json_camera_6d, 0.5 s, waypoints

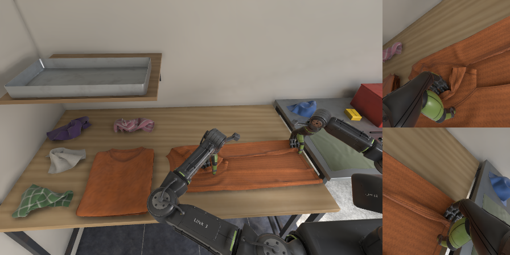R 532 107 1037, 1 94 35, -6 -35 93, 45, tips 15 17 124, 21 76 125, 4 77 125, -13 77 121, -28 79 110. L 89 187 929, 12 92 37, 38 31 -87, 45, tips 15 -17 124, 21 -77 125, 4 -76 126, -12 -77 122, -28 -79 109. Base. Camera 777, 1 -76 -65
{"right": {"position": [0.532, 0.107, 1.037], "rotation": [-0.998, 0.030, -0.048, -0.055, -0.351, 0.935], "gripper": 0.045, "thumb": [0.015, 0.017, 0.124], "index": [0.021, 0.076, 0.125], "middle": [0.004, 0.077, 0.125], "ring": [-0.013, 0.077, 0.121], "little": [-0.028, 0.079, 0.110]}, "left": {"position": [0.089, 0.187, 0.929], "rotation": [0.919, -0.242, 0.311, 0.377, 0.307, -0.874], "gripper": 0.045, "thumb": [0.015, -0.017, 0.124], "index": [0.021, -0.077, 0.125], "middle": [0.004, -0.076, 0.126], "ring": [-0.012, -0.077, 0.122], "little": [-0.028, -0.079, 0.109]}, "base": [0.000, 0.000, 0.000]}

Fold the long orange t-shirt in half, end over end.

{"right": {"position": [0.539, 0.139, 0.983], "rotation": [-0.997, 0.043, -0.071, -0.082, -0.365, 0.927], "gripper": 0.045, "thumb": [0.015, 0.017, 0.124], "index": [0.021, 0.076, 0.125], "middle": [0.004, 0.076, 0.125], "ring": [-0.013, 0.077, 0.121], "little": [-0.027, 0.079, 0.110]}, "left": {"position": [0.116, 0.213, 0.879], "rotation": [0.981, -0.117, 0.155, 0.187, 0.361, -0.914], "gripper": 0.044, "thumb": [0.015, -0.018, 0.124], "index": [0.021, -0.076, 0.125], "middle": [0.004, -0.076, 0.126], "ring": [-0.012, -0.077, 0.122], "little": [-0.028, -0.079, 0.109]}, "base": [0.000, 0.000, 0.000]}
